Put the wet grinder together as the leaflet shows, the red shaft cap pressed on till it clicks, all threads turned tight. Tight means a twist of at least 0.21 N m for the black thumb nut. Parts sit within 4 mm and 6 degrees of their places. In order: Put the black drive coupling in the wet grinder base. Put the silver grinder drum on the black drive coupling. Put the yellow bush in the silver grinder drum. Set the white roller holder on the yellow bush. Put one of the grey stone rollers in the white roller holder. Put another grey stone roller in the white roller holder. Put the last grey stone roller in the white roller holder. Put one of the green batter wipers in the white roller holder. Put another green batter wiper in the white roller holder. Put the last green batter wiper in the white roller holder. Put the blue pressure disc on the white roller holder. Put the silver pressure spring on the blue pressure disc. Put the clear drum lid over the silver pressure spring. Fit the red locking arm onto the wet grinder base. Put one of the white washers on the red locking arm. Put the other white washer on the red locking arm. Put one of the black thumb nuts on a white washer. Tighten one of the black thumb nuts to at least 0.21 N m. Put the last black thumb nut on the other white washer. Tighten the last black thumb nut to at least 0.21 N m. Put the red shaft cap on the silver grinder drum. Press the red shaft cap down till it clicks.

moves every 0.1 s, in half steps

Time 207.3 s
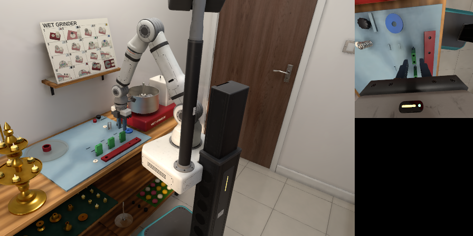C529 R431692561501600500582499443030e471552540

R500512500
R500526500
R500538500
R500540500
R500536498
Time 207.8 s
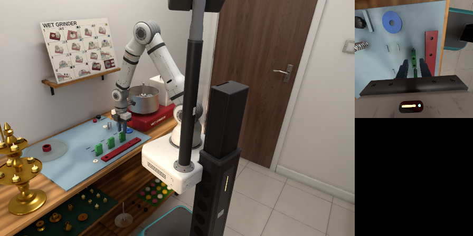C529 R431698561501600500582499443030e466555542

R500528498
R500516500
hold
hold
R500498500500500500470
